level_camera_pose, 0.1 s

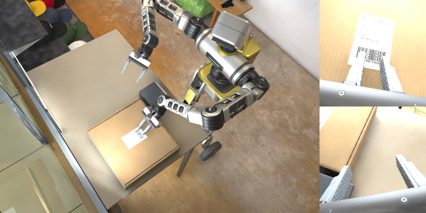R -88 1186 817, -48 71 -52, -87 -30 39, 78. L -25 1307 563, -54 73 -42, -61 0 79, 27. Base. Camera 1403, 5 88 47, 100 -5 0
R478797454452571448413470539078 L494827391446573458439500579027 B500500500

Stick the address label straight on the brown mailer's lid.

L495828391446573458439500579027
